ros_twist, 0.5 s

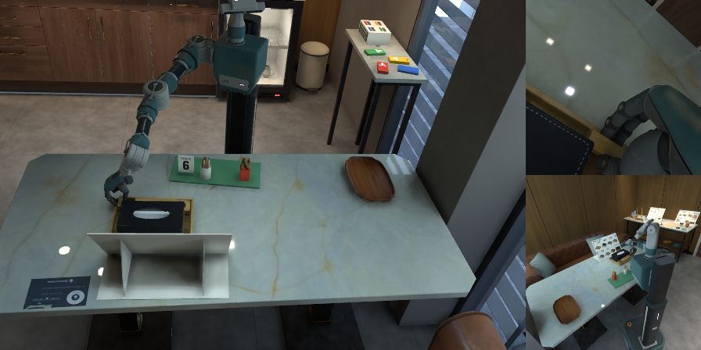R 746 -194 809, -4 13 -99, 36 -92 -14, 13, tips 15 31 124, 24 59 125, 6 59 124, -10 43 56, -22 41 51. Base. Camera 1863 602 2065, -75 -17 -64, -30 95 9

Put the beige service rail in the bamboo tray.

twist: {linear: {x: -0.002, y: 0.000, z: -0.009}, angular: {x: -0.34, y: -0.14, z: -0.02}}
gripper: {position: 0.000}
thumb: {thumb_x: 0.000, thumb_y: 0.000, thumb_z: 0.000}
index: {index_x: 0.000, index_y: 0.000, index_z: 0.000}
middle: {middle_x: 0.000, middle_y: 0.000, middle_z: 0.000}
ring: {ring_x: 0.000, ring_y: 0.000, ring_z: 0.000}
little: {little_x: 0.000, little_y: 0.000, little_z: 0.000}
cmd_vel: {linear: {x: 0.000, y: 0.000}, angular: {z: 0.000}}
